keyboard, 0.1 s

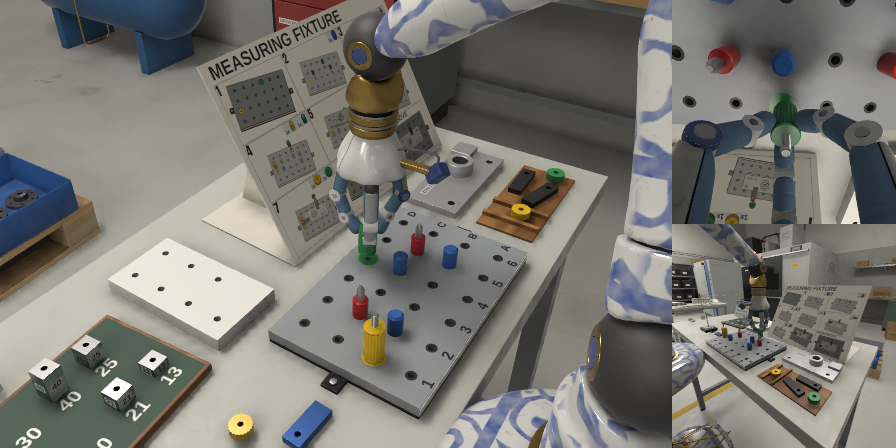R 40 518 688, -1 100 -1, -88 -2 -48, 19, tips 0 -16 146, 16 9 146, -15 9 146. Base. Camera 593, 0 60 80, 100 1 0

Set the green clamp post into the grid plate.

> d1 w1 x15
